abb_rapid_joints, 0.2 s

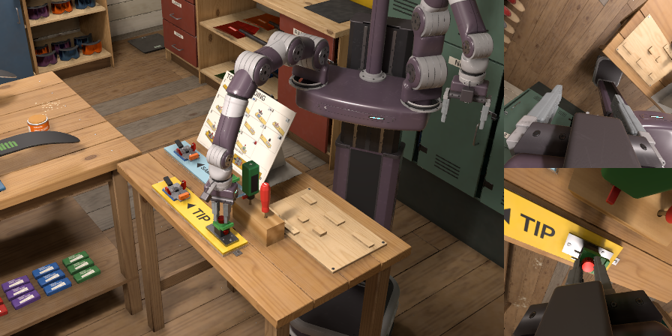R joints 14 68 12 72 0 28 160, 515 -302 80, 0 0 -100, -10 99 0, 23. L joints 38 -8 4 132 0 52 -37, 249 334 429, 0 0 -100, 0 -100 0, 94. Torso joints 899. Base. Camera 2002 431 1346, -77 -33 -55, -39 92 0
T_ROB_R: MoveAbsJ [14.0,67.9,12.0,71.9,-0.2,28.2,160.3], vmax, fine, tool0;
T_ROB_R: g_MoveTo 23.5;
T_ROB_L: MoveAbsJ [37.5,-8.0,3.9,131.8,-0.3,52.3,-37.3], vmax, fine, tool0;
T_ROB_L: g_MoveTo 94.0;
Set_torso [899.1];
Set_base [0.0,0.0,0.0];

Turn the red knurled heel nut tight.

T_ROB_R: MoveAbsJ [14.0,67.8,12.3,71.7,-0.3,28.3,138.9], vmax, fine, tool0;
T_ROB_R: g_MoveTo 38.5;
Set_base [0.1,0.0,0.0];
